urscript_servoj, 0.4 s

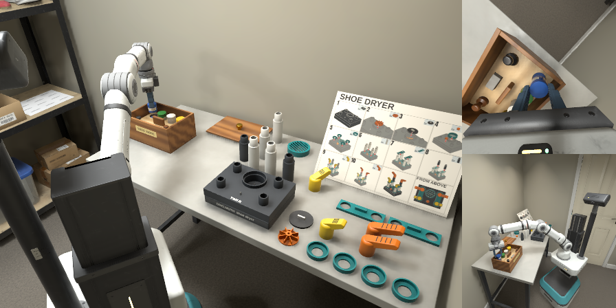R joints 23 45 50 0 84 81, 691 -261 128, 0 0 -100, 97 -24 0, 37. Torso joints 305. Base. Camera -710 -45 752, 77 -32 -55, -41 -91 -4
servoj([0.3933, 0.7890, 0.8785, 0.0015, 1.4706, 1.4196])
rq_move(170)
set_torso([0.305])
set_base([0.000, 0.000, 0.0000])

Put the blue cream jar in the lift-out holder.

servoj([0.3938, 0.7907, 0.9560, 0.0017, 1.3902, 1.4190])
rq_move(197)
